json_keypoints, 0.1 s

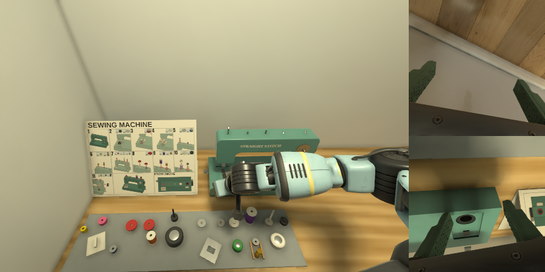R 519 -195 847, 49 4 -87, -3 100 3, 71. L 46 355 372, 3 12 -99, -100 1 -3, 110. Base. Head -15 38. Camera 158 -23 1398, 76 -21 -61, -26 -96 0
{"right": {"points": [460.4, -199.7, 951.1, 520.5, -240.1, 845.1, 518.1, -149.1, 848.3]}, "left": {"points": [42.2, 341.1, 491.2, -19.4, 355.5, 370.2, 110.6, 354.7, 373.8]}, "base": [0.0, 0.0, 0.000], "head": [-0.267, 0.656]}

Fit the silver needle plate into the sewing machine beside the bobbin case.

{"right": {"points": [408.0, -193.9, 943.2, 483.8, -215.3, 841.9, 459.4, -127.6, 846.1]}, "left": {"points": [42.4, 341.2, 491.2, -19.2, 355.6, 370.2, 110.8, 354.7, 373.9]}, "base": [-0.2, -0.1, 0.000]}
